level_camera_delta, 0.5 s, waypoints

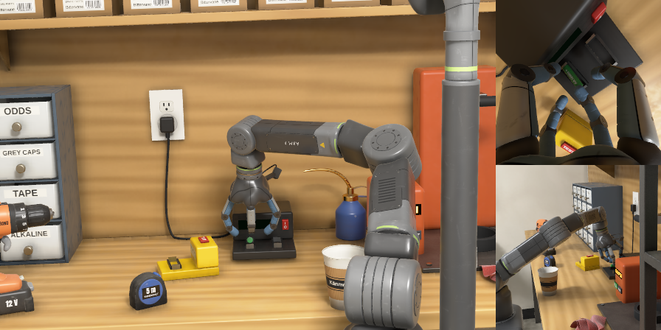R -11 544 1898, 0 96 28, 2 28 -96, 32, tips 0 -47 147, 37 0 146, 0 1 141, -38 0 147. Camera 611, -1 20 98, 100 4 0

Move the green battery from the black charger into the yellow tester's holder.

R500500500500500500471t500512500i489500500m500482484r512500500
